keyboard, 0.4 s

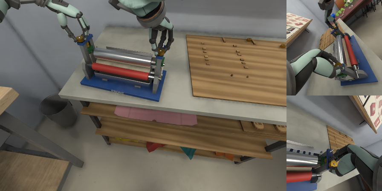R 48 228 361, -3 100 0, 78 2 63, 13, tips 6 26 103, 20 47 104, 3 56 106. L -218 228 438, 4 100 -2, -99 3 -16, 11, tips 28 -28 103, 21 -55 106, 4 -48 103. Base. Head 0 34. Camera 401, 0 78 62, 100 0 0

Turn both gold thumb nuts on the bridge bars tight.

R> e7 x13 thumb -4 -6 4 index 0 1 0 middle 0 3 2 L> d1 r1 w1 e7 x11 thumb 4 3 2 index 0 -6 3 B 0 0 0.1
